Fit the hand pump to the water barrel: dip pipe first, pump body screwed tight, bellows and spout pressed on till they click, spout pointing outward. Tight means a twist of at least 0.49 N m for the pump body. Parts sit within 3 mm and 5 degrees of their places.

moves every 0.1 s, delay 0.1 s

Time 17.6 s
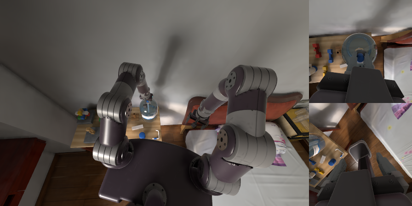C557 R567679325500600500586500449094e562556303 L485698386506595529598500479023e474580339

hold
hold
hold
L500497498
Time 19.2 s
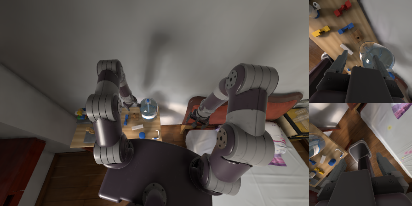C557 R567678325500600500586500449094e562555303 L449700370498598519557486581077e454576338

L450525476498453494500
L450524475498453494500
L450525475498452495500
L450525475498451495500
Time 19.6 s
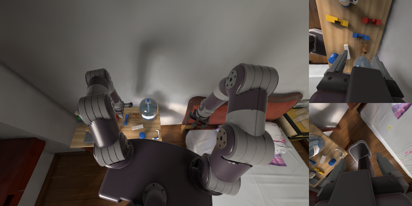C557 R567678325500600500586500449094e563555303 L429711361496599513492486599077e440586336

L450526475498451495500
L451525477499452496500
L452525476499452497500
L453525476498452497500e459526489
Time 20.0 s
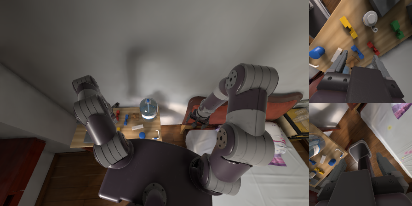C557 R567678325500600500586500449094e563555303 L408722352496600507428492569077e421595334

L454525477498453497500
Re500501499 L456526479497455497500e494543457
L464529482496459498500
L467528476494458499500
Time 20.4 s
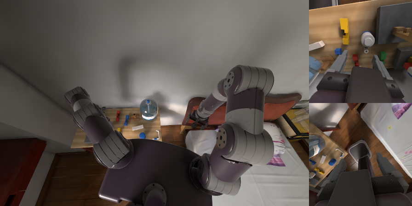C557 R568680325500600500586499449094e564556305 L393735347500600506402499519077e406608330

L474523476495463500500
L491519487498480500500
L499510498
L501503500500498501500
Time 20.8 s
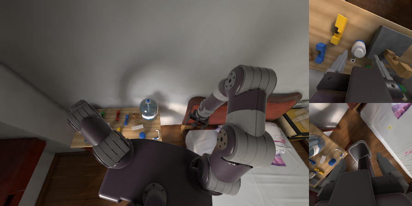C557 R568679325500600500586500449094e563556304 L383743341500600500403501477077e407623320

hold
L501499498500500500500
L501499498
hold
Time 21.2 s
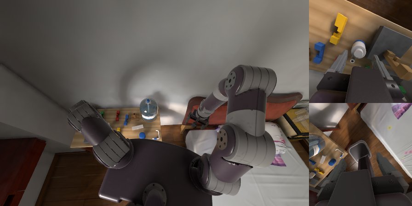C557 R568679325500600500586500449094e563556303 L383743340500600500403500476077e407624319

hold
hold
L501504501
L502511502
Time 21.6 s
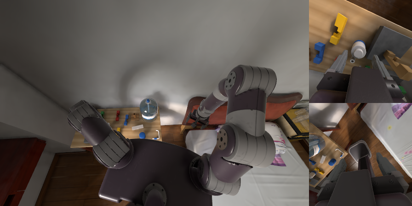C557 R568679325500600500586499449094e563556303 L384744341500600500403500477077e407624319

L503520502
L503525503
L503527502
L502525501
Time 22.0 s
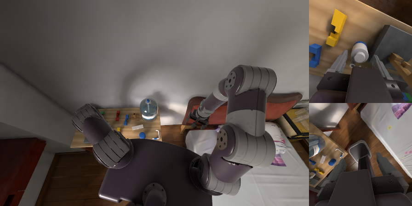C557 R568679325500600500586500449094e563556303 L384753342501600500403500477077e408633320

L501517500
L501510499
hold
L502504498
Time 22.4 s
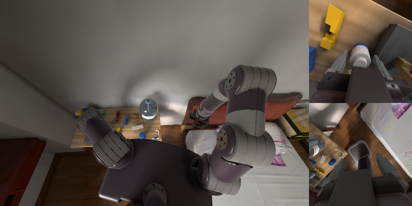C557 R567679325500600500586500449094e562556304 L384759343499600500403499477077e409642319

hold
hold
hold
L502506498
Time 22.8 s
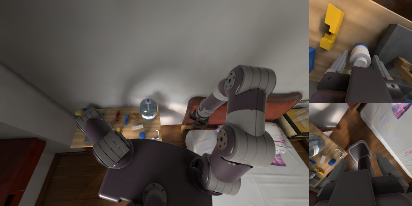C557 R567679325500600500586500449094e562556304 L384759343498600500403498477077e410641319

L502507497500499498460
L502508497500500498460
L503508497500500497460
L502505499500500498490
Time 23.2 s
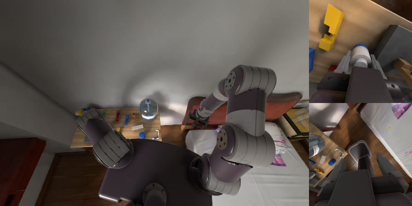C557 R567679326500600500586500449094e562556304 L384760343499600500403498476056e410643319

L502503499500500498490
L502497499500500498490
L504489500
L508474503501502499500
L516462506501504500500
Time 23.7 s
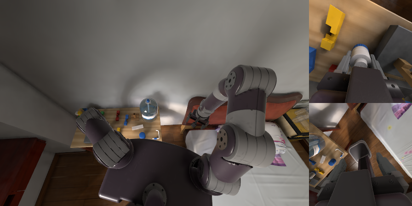C557 R568679325501600500586499449094e563556303 L385758342500600500403500476055e410640319

L528458510500506500500
L537460514499508500500
L541463516499509499500
L543464518500510499500
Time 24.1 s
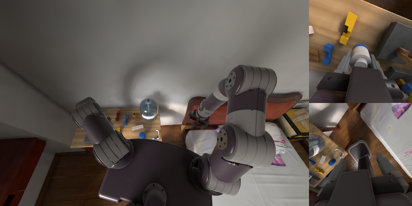C557 R568679325500600500586499449094e563556304 L395743347499600500401499484055e414622326

L544464518500511499500
L544464517500511499500
L544464518500511499500
L545463518500511499500
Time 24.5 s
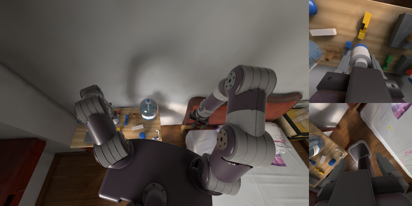C557 R567679325501600500586499449094e563556303 L412728354499600500400499499055e425606332

L544464518500511499500
L545464518500511499500
L544464517499511500500
L544464517499511500500
